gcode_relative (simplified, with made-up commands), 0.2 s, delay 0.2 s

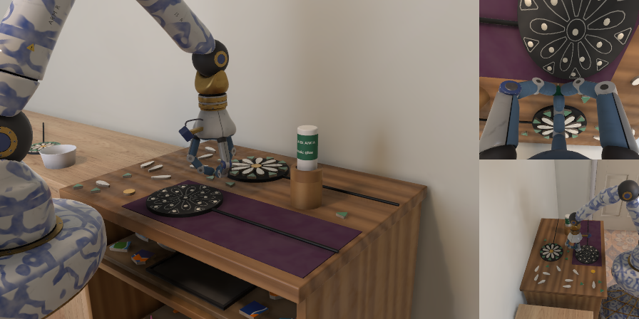R 470 -81 39, 1 0 -100, 41 91 0, 9, tips 0 -14 131, 10 6 131, -10 6 131. Base. Camera -233 -760 391, 72 62 -31, 65 -76 -3

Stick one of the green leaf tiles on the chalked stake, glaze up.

G91 G1 X-2.8 Y3.0 Z-7.7 A-0.1 B0.0 C0.3 S0.0
